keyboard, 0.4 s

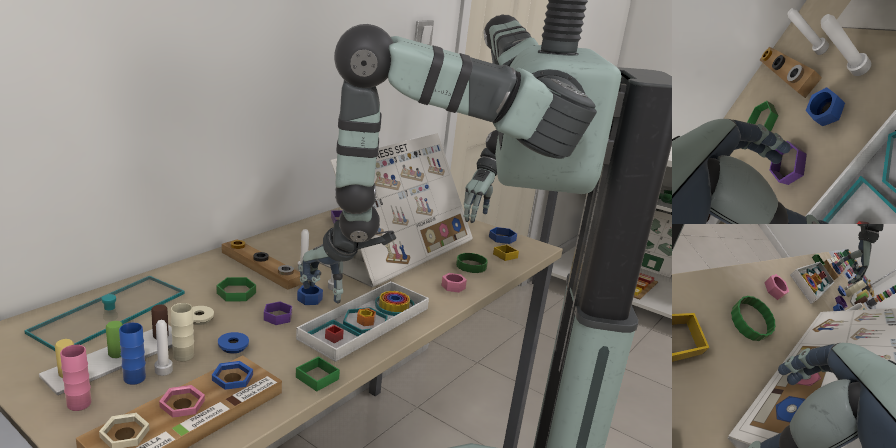R 408 600 1601, 0 100 -2, -63 -1 -78, 73, tips 13 -3 105, 20 82 106, 6 82 105, -8 34 55. L 7 591 1118, 1 100 0, 69 -1 -73, 66, tips 13 0 105, 20 -79 105, 5 -79 105, -8 -34 55. Base. Camera 681, 2 38 93, 100 -5 0

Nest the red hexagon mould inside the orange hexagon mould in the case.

R> d23 r1 w62 e17 L> x1
